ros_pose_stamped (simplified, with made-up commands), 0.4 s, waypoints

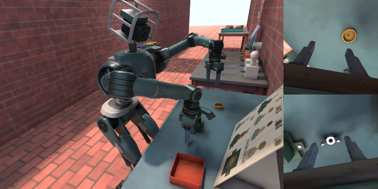R 429 -184 37, 0 0 -100, 11 -99 0, 61. L 420 252 152, 0 -1 -100, 79 -61 1, 70. Base. Camera 619 -831 544, -50 76 -41, 85 53 -5
right_pose: {position: {x: 0.4287, y: -0.1838, z: 0.0369}, orientation: {x: -0.999, y: -0.053, z: 0.001, w: 0.000}}
right_gripper: {position: 0.0614}
left_pose: {position: {x: 0.4199, y: 0.2521, z: 0.1515}, orientation: {x: 0.898, y: 0.441, z: 0.000, w: 0.005}}
left_gripper: {position: 0.0700}
base: {forward: 0.0000, left: 0.0000, turn_left: 0.000}

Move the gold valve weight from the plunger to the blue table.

right_pose: {position: {x: 0.4278, y: -0.1759, z: 0.1405}, orientation: {x: -0.999, y: -0.053, z: 0.002, w: 0.000}}
left_pose: {position: {x: 0.4198, y: 0.2522, z: 0.1516}, orientation: {x: 0.898, y: 0.441, z: 0.000, w: 0.005}}
base: {forward: -0.0001, left: 0.0000, turn_left: 0.000}
